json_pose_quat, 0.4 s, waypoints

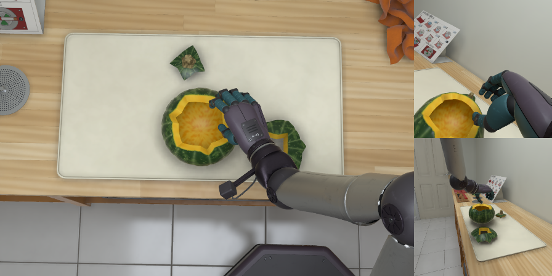R 510 259 172, 33 40 -86, 84 29 45, 37, tips 15 21 124, 21 72 125, 4 73 125, -13 73 122, -28 75 109. Base. Camera 246 274 1425, 17 1 -99, 3 -100 0
{"arm": {"position": [0.510, 0.259, 0.172], "rotation": [0.026, 0.534, 0.802, 0.265], "gripper": 0.037, "thumb": [0.015, 0.021, 0.124], "index": [0.021, 0.072, 0.125], "middle": [0.004, 0.073, 0.125], "ring": [-0.013, 0.073, 0.122], "little": [-0.028, 0.075, 0.109]}, "base": [0.000, 0.000, 0.000]}

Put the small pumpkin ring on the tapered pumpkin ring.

{"arm": {"position": [0.483, 0.199, 0.154], "rotation": [0.112, 0.708, 0.650, 0.253], "gripper": 0.038, "thumb": [0.015, 0.020, 0.124], "index": [0.021, 0.073, 0.125]}}
